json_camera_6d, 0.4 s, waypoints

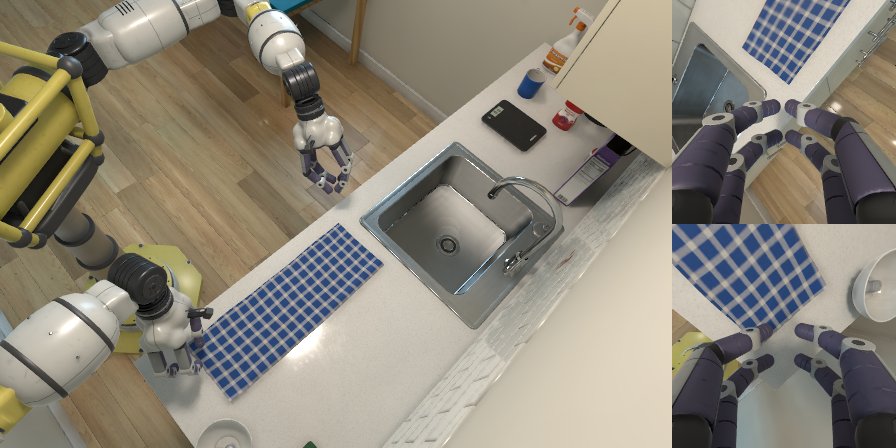R -392 340 1111, 4 68 73, 12 72 -68, 35, tips 30 -31 235, 29 30 235, -29 31 234, -29 -31 234. L -6 -136 1373, 27 77 58, -94 7 35, 6, tips 30 13 235, 29 -18 234, -29 -14 235, -29 15 235. Camera 2160, 8 -47 -88
{"right": {"position": [-0.392, 0.340, 1.111], "rotation": [0.992, -0.111, 0.054, 0.118, 0.723, -0.680], "gripper": 0.035, "thumb": [0.030, -0.031, 0.235], "index": [0.029, 0.030, 0.235], "middle": [-0.029, 0.031, 0.234], "ring": [-0.029, -0.031, 0.234]}, "left": {"position": [-0.006, -0.136, 1.373], "rotation": [-0.227, 0.635, -0.739, -0.935, 0.070, 0.346], "gripper": 0.006, "thumb": [0.030, 0.013, 0.235], "index": [0.029, -0.018, 0.234], "middle": [-0.029, -0.014, 0.235], "ring": [-0.029, 0.015, 0.235]}}

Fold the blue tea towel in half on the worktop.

{"right": {"position": [-0.370, 0.348, 1.117], "rotation": [0.988, 0.132, -0.084, -0.156, 0.761, -0.630], "gripper": 0.036, "thumb": [0.030, -0.031, 0.235], "index": [0.029, 0.031, 0.235], "middle": [-0.029, 0.030, 0.235], "ring": [-0.029, -0.031, 0.234]}, "left": {"position": [-0.021, -0.155, 1.373], "rotation": [0.033, 0.568, -0.822, -0.958, 0.253, 0.136], "gripper": 0.000, "thumb": [0.030, 0.009, 0.235], "index": [0.029, -0.012, 0.235], "middle": [-0.029, -0.009, 0.235], "ring": [-0.029, 0.010, 0.235]}}
